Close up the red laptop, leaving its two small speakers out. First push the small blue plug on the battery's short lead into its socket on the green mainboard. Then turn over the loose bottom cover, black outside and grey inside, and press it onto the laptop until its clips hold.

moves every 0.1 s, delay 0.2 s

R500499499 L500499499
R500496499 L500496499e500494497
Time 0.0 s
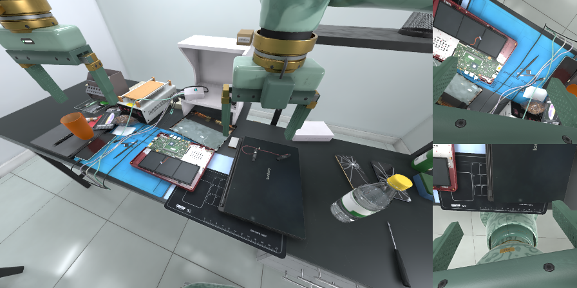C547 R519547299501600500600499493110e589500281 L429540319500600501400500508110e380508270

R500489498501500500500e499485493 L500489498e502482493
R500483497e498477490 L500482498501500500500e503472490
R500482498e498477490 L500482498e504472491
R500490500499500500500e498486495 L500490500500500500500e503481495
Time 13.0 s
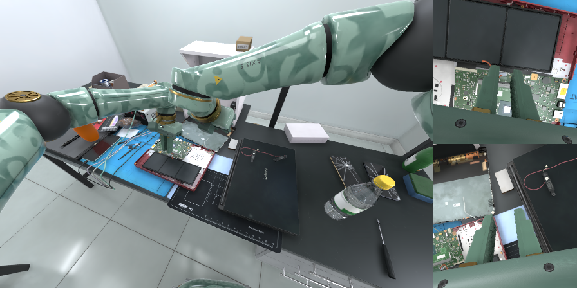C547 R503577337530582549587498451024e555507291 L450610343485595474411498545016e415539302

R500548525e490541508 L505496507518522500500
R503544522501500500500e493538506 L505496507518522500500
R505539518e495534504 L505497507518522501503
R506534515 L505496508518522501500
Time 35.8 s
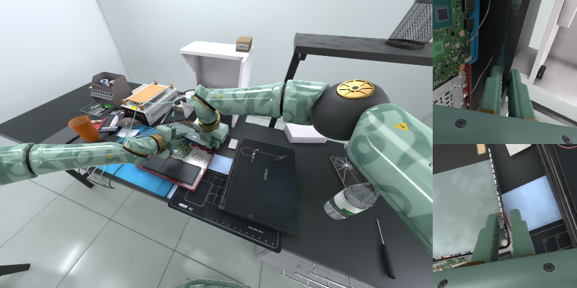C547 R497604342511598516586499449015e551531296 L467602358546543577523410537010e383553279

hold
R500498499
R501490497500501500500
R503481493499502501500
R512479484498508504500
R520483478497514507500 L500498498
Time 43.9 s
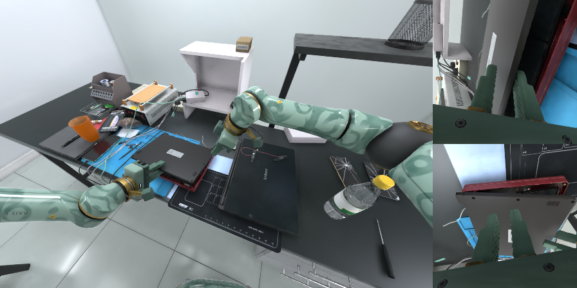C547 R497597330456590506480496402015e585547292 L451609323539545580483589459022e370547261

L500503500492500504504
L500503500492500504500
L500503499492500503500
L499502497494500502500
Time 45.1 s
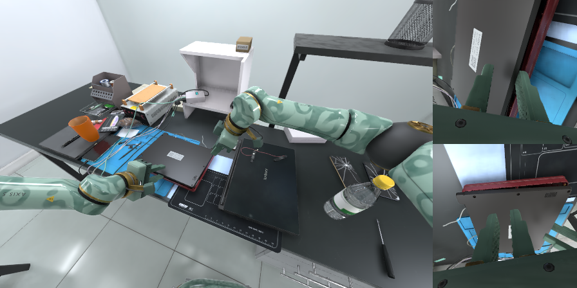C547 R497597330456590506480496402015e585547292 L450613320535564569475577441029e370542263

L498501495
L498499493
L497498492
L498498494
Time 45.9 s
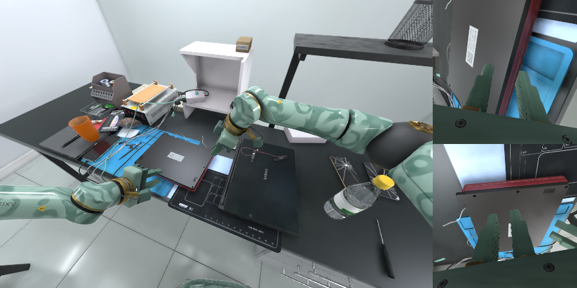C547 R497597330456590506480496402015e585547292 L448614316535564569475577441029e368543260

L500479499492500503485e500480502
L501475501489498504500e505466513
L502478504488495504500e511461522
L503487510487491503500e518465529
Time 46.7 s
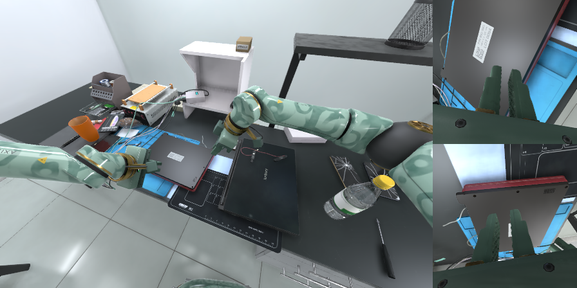C547 R497597330456590506480497402015e585547292 L449604320522581554481558421011e374526270

L507503515489486501500e523493524
L507503515489486501500e523494522
L507503515488486501496e522497520
L506503515488487501500e521502518
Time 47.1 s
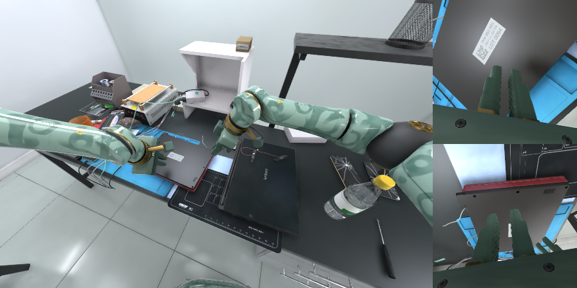C547 R497597330457590506480496402015e585547292 L452606327511589543498544410011e384523281

L506503515489487501500e521504517
L507503514489486501500e521502516
L507503514489486501495e522505516
L507503514489487501500e522505515
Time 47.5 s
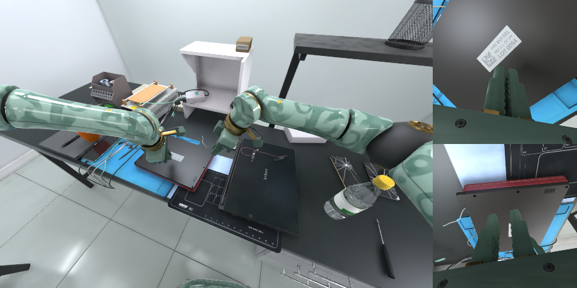C547 R497597330457590506480497402015e585547292 L455608334503596529515528405004e393524289

L507502513490488501500e520507513
L506503510492490501500
L504505506495493501500
L501510503
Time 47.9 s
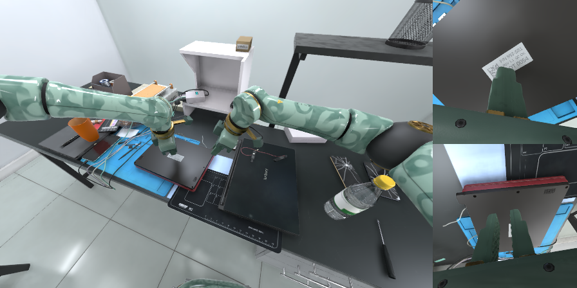C547 R497597330456590506480496402015e585547292 L458609339498599514533514406000e402525295

L500512501499499500500
L500508500
hold
hold
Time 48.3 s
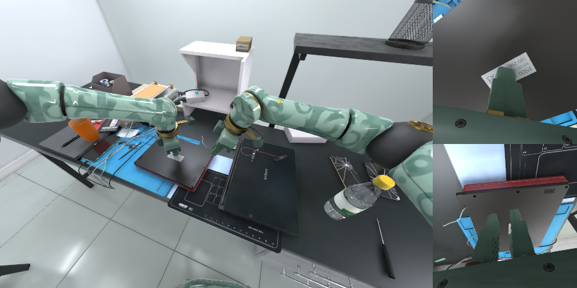C547 R497597330456590506480496402015e585547292 L458613341496600509537510408000e406528298

hold
L500503499
L500506499
L500507499
L500506500
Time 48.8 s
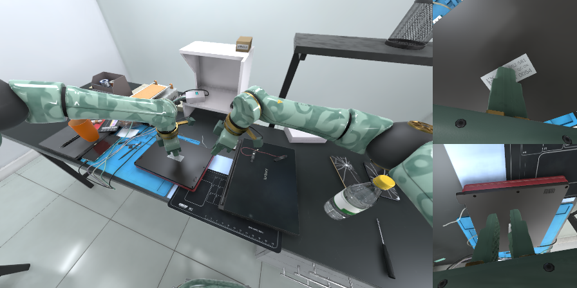C547 R497597330456590506480496402015e585547292 L458614341496599510537510408000e406529298

L500506500
L500508500
hold
hold
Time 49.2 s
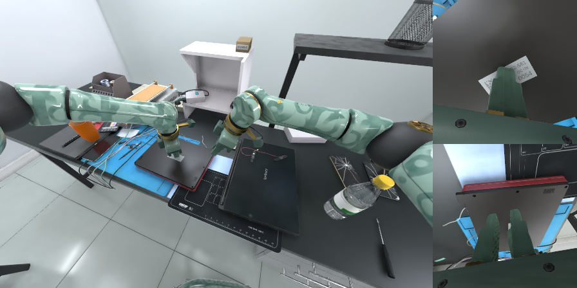C547 R497597330456590506480497402015e585547293 L458616341497599510537510408000e406531299

L499511499
L499513499
L499515499
L499517499
hold
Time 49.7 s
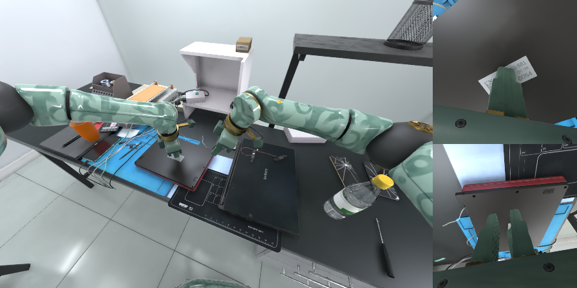C547 R497597330456590506480497402015e585547293 L458616341497599510537511408000e406531299

hold
R503495500500500500514 L499508499499500500510
R507489498500500500529 L499498499
R510485497 L499488498
R510484495500500500514 L499477496500500500523
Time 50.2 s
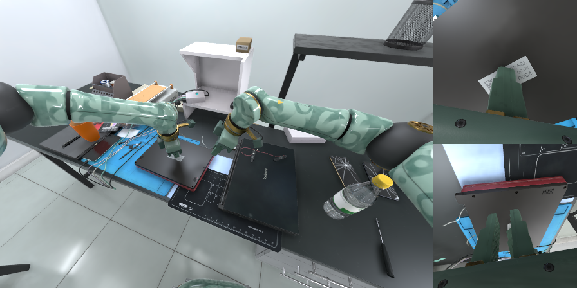C547 R497596330456590506480497402017e585547293 L458616341496599510537511408000e406531299

R510484494 L495467497
R510485495500500500512 L491463497500500500526
R509487495 L487459496
R508488496 L485457496500500500511
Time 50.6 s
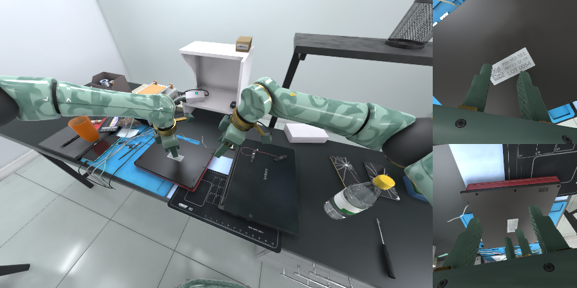C547 R501590328456590506480497402059e590543291 L457607340496599510537511408032e403526297

R505493497 L487464496
L491476497
L496488499
hold
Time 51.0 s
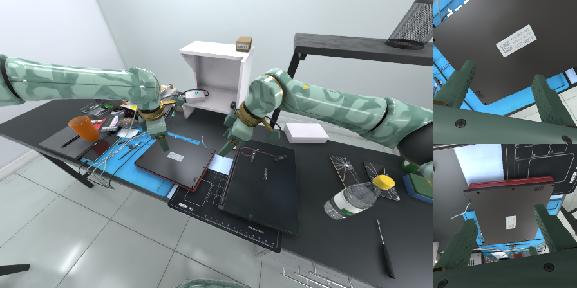C547 R505585326456590506480497402070e593541290 L452591339497599511537511408070e397518291

hold
L500500499
hold
hold
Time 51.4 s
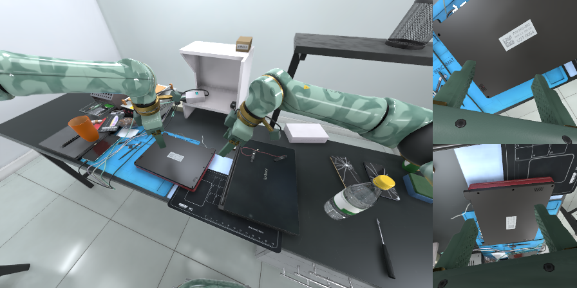C547 R505585326456590506480497402070e593541290 L451588338496599510537511408070e396517290

hold
hold
hold
hold
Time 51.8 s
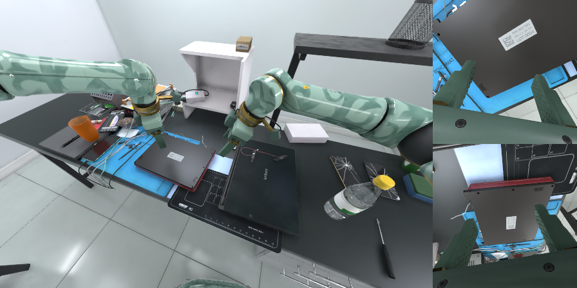C547 R505586326456590506480497402070e593541290 L451588338496599510537511408070e396517290

hold
hold
hold
hold
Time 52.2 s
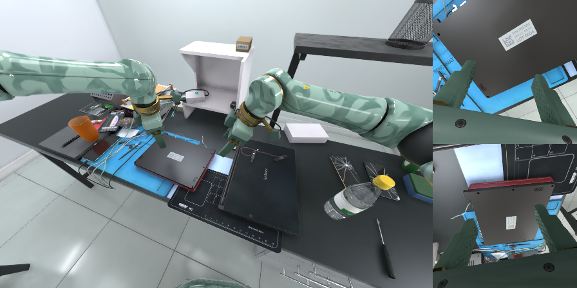C547 R505586326456590506480497402070e593541290 L451588338496599510537511408070e396517290

done
